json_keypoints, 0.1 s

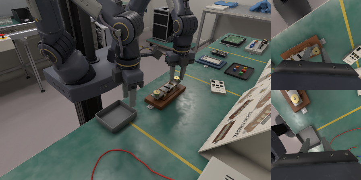R 434 -174 114, 0 0 -100, 92 -40 0, 42. L 437 121 60, 0 0 -100, 56 83 0, 35. Base. Camera 741 -479 461, -55 60 -59, 74 68 0
{"right": {"points": [433.8, -174.5, 233.8, 405.7, -162.0, 113.7, 462.3, -186.9, 113.8]}, "left": {"points": [436.5, 120.5, 180.4, 452.1, 143.9, 60.5, 421.0, 98.0, 60.3]}, "base": [0.0, 0.0, 0.000]}

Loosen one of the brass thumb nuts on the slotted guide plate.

{"right": {"points": [433.9, -174.5, 233.7, 405.7, -162.1, 113.7, 462.3, -187.0, 113.8]}, "left": {"points": [436.3, 120.5, 180.7, 461.0, 133.7, 60.8, 412.0, 107.9, 60.6]}, "base": [0.0, -0.1, 0.000]}
